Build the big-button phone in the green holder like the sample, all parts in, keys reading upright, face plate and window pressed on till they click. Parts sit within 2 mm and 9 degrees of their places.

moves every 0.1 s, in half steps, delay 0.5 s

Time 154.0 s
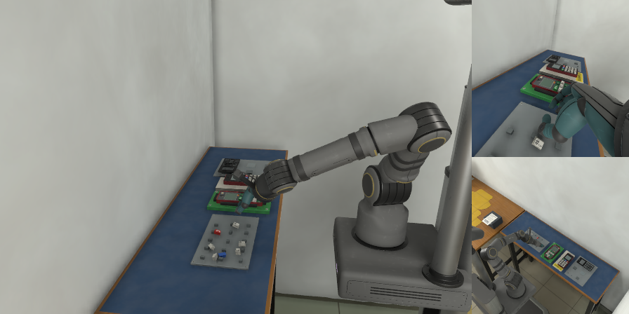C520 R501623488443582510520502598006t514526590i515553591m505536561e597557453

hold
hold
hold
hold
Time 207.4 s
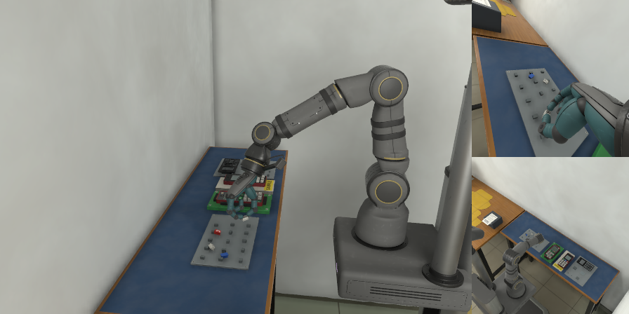C520 R506621477520596479411509455004t514526591i515548592m505536557e591542495

R514524586477448506500
R507522551486470503500
hold
hold
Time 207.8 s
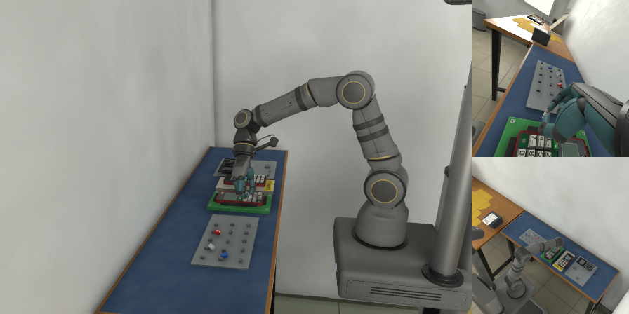C520 R509620504525596486453499412004t514526591i515548592m505536557e576547505

hold
hold
R500500500
hold
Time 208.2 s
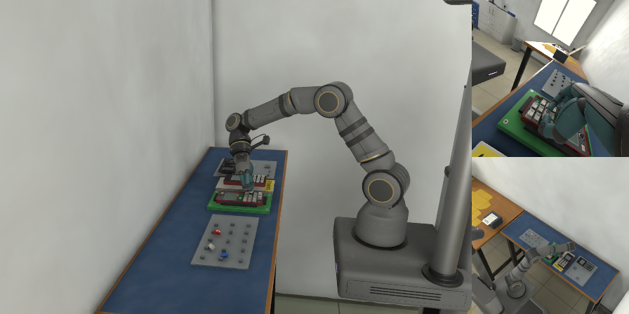C520 R511623518525595481480486403004t514526591i515548592m505536557e566555517

hold
R498500498
R498500498500498500500
hold
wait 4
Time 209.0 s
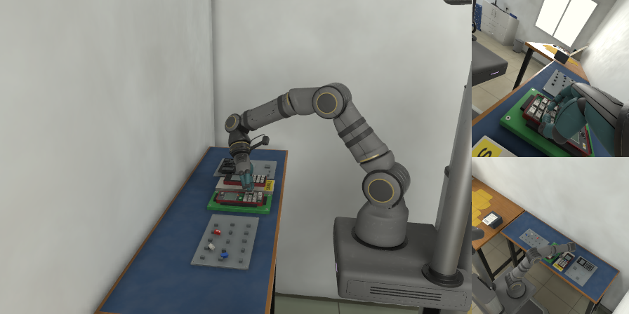C520 R511624518526595481481486403004t514526591i515548592m505536557e565556517

R500506502506510503500
R500510502510520505500
R500512502
R502510502506512503500
R502508502
R506504505
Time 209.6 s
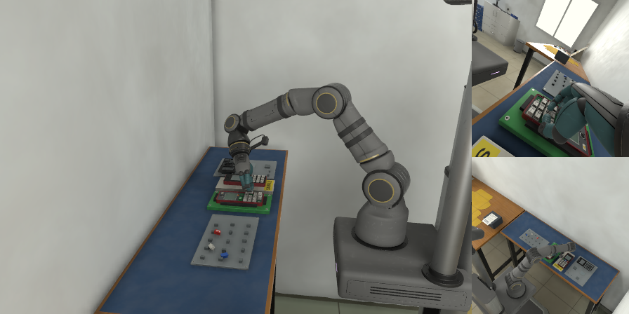C520 R511624518526595481482486403004t514526591i515548592m505536557e564556517

hold
hold
hold
Ri501497498
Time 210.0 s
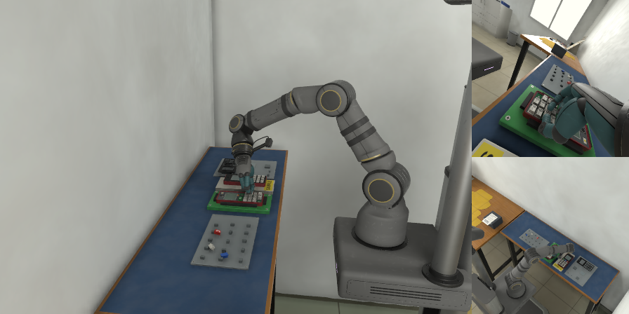C520 R511625518522596483474489404004t514526591i515548592m505536557e567554516

Rt500501500i500499500
Rt500499500i500501500
Rt500498500
Rt500497500i500502500
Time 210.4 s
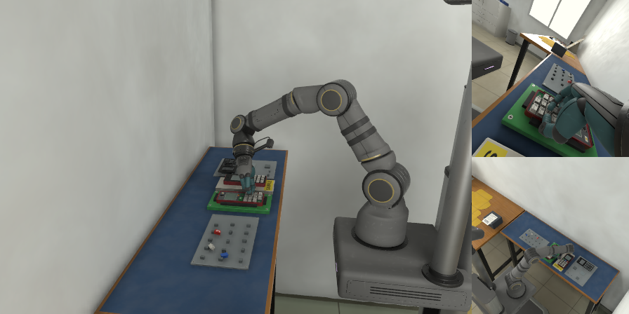C520 R512626519522596483473490404003t514526590i515549593m505536557e567554516

Rt500496500i500503500
Ri500504500
Rt500499500i499504499m500500502
Rt500501500m500500503
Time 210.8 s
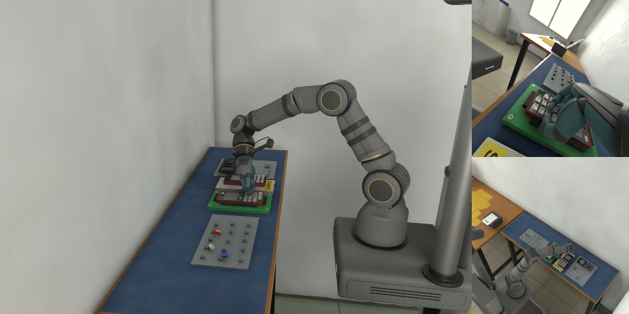C520 R512626519522596484473490404003t514527590i515549593m505536557e567554516

Rm500500504
hold
hold
R500490500t500497500i500503500
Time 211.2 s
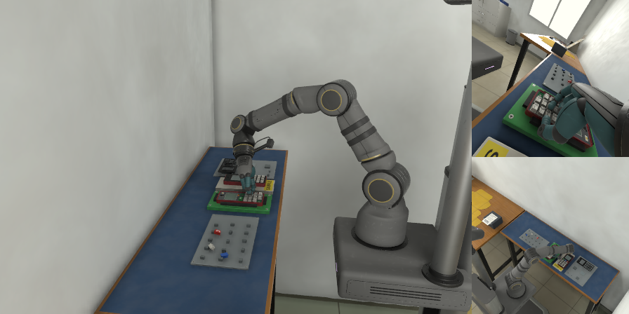C520 R512626519522596484473490404008t514524590i515551593m505536557e567554516

R498480496m500500501
R494472479500508498500
R487472452500518496500
R478478415501530492500
R469486384501540490500
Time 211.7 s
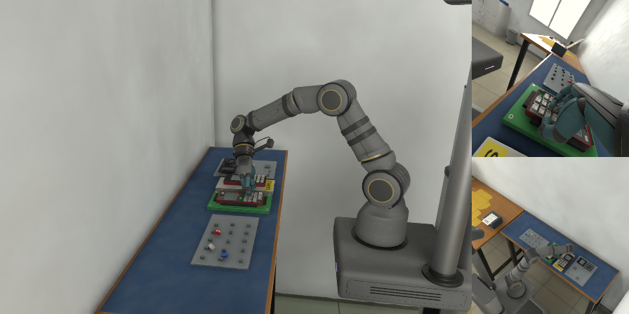C520 R512626519522596484473490404009t514524590i514555592m505536561e567554516

R464492360501548490500
R459496347499554490500
R460498341499558488500
R458502339497558488500
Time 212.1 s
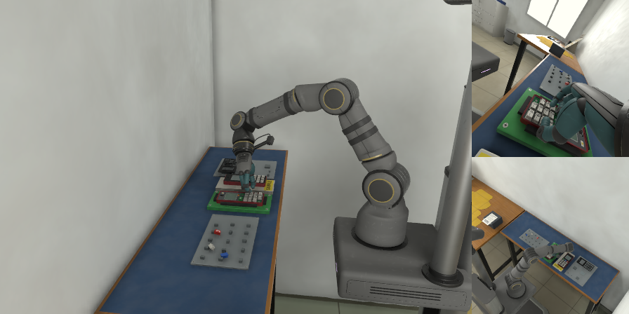C520 R511623516522596483469490405013t514521590i514558592m505536562e569552514

R460508341495558487500
R459516343495556489500
R462526356495554491500
R466532372495548493500
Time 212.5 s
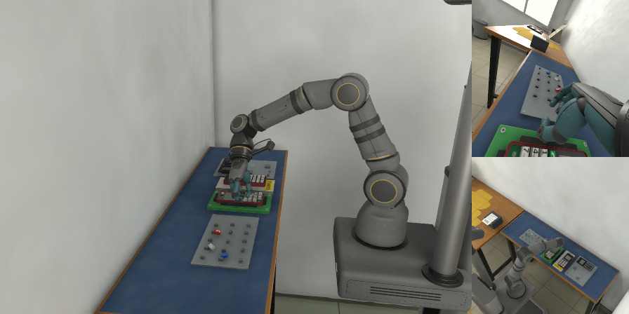C520 R505621495523595478446494416013t514521590i514558592m505536562e574548506

R475536403494538495500
R482536434496526496500
R491526465498516498500
hold
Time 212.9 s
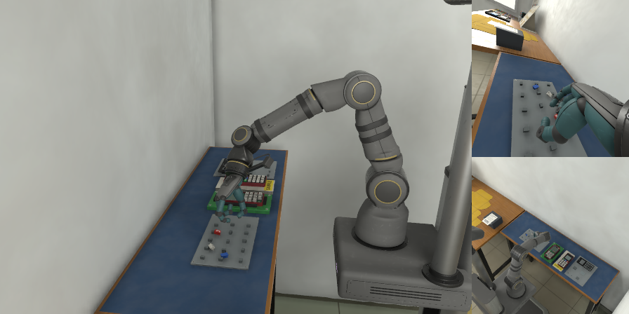C520 R499622471522593470424497435013t514521590i514558592m505536562e577545499

hold
hold
hold
hold
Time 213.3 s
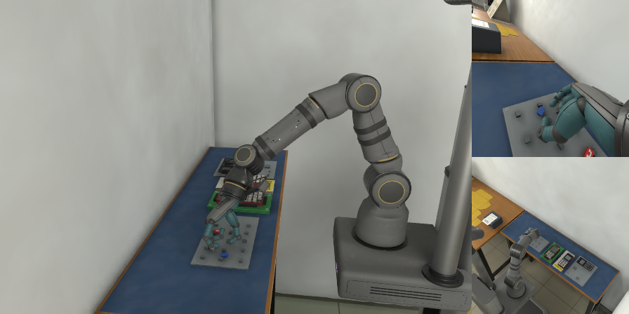C520 R494627449517591462409500459013t514521590i514558592m505536562e574546495

R498498502
hold
hold
hold
hold
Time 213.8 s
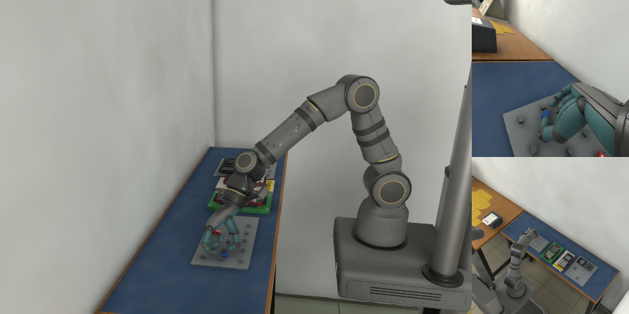C520 R493629447516591461408500462013t514521590i514558592m505536562e573547494

hold
hold
R502504498
R504510496
R505510494
R502506498
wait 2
Rt501503500i500497500
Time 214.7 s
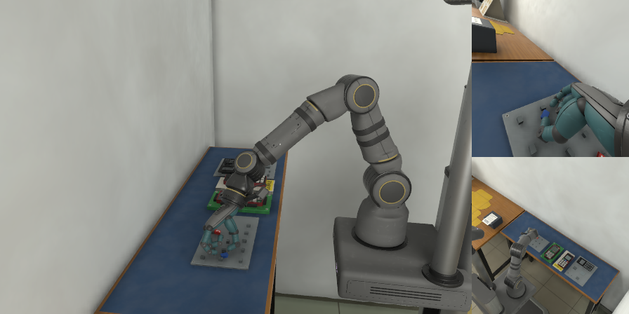C520 R493629447516591461408500462013t514521590i514558592m505536562e573547494

Rt501505500i501495500
Ri501495500
Ri500499499
hold
Rt500501500
Rt500502500
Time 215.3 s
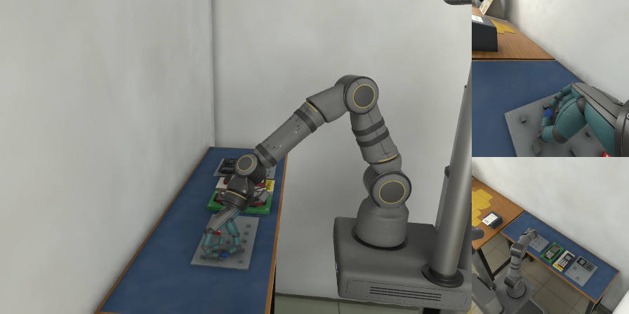C520 R494631446516591461408500462013t514521590i514558592m505536562e573547494

hold
Rt500502500
Rt500502500
hold
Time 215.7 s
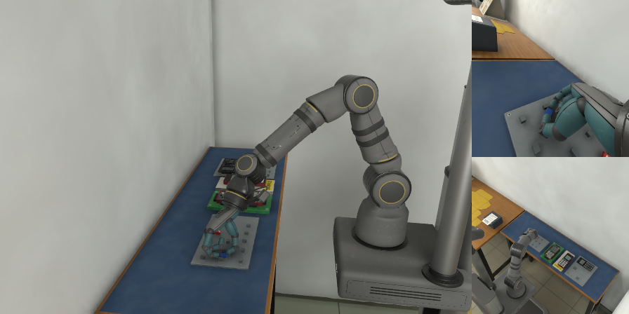C520 R494631446516591461408500462007t515526590i515556592m505536562e573547494

hold
hold
Rt500502500
hold
hold
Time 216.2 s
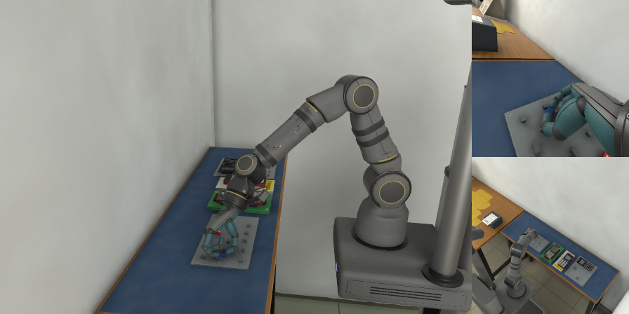C520 R494631446516591461408500462005t515528591i514556591m505536562e573547494

Rt500498500
Rt500499499i500497499m500500498
hold
Rm500500497
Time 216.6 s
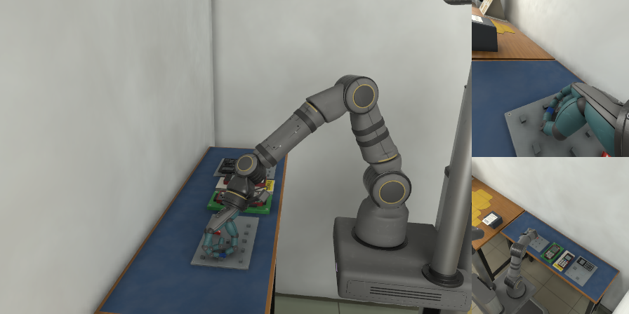C520 R494631446516591461408500462004t515530591i514556591m505536562e573547494

hold
Rm500500498
hold
Rm500501498
hold
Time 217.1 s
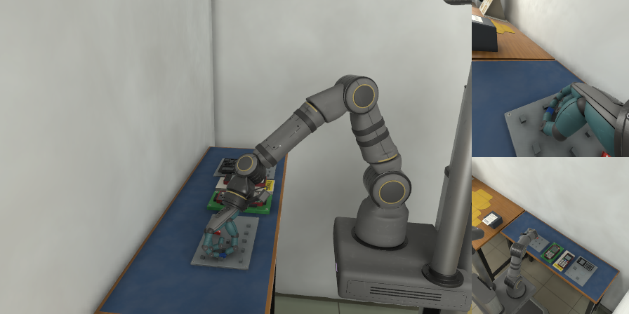C520 R494631446516591461408500462004t515529590i514555591m505536561e573547494

hold
R500498500
hold
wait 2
Ri500499499m500500501
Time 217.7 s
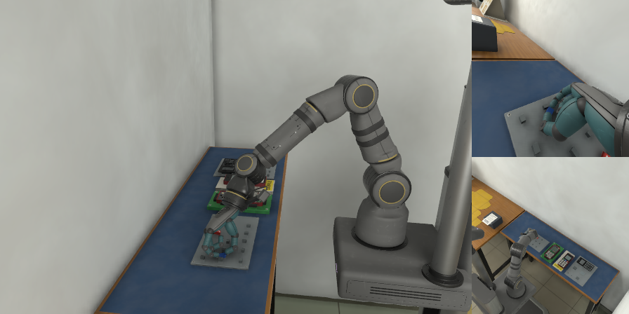C520 R494631446516591461408500462004t515529590i514555591m505537557e573547494

Rt500497501i500501500m500499502
Rt500493501i500502500m500500504
Rt499492501i499503500m500500505
R500500502
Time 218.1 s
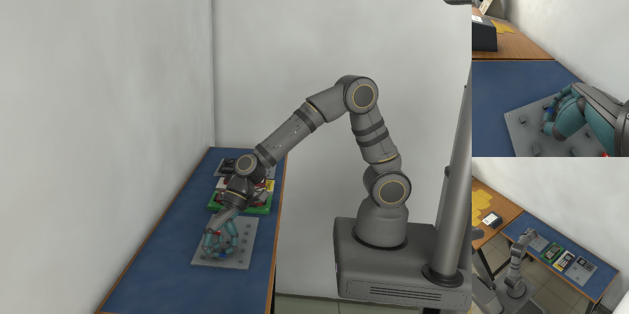C520 R493631446516591461408500462004t515529590i514555591m505537557e573547494

Ri500501500m500500502
hold
hold
R496500504500506500500
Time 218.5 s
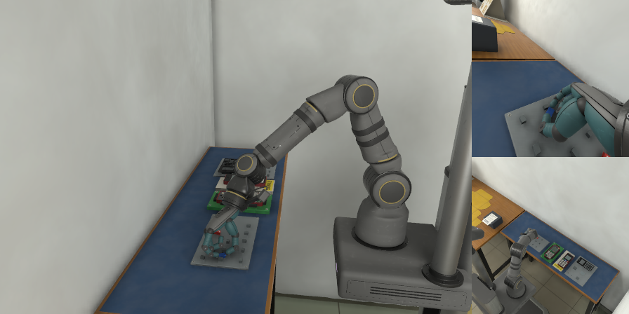C520 R494631446516591461408500462009t515525590i514556591m505537560e573547494

R490500503500512500500
R490498503500512500500
R494498501
hold
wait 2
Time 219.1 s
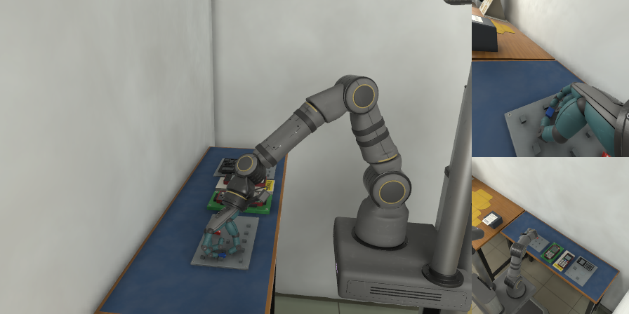C520 R493631446516591461407500462014t514521591i514558591m505537563e573547494

hold
Rt501505499i501495500
hold
Ri500495500
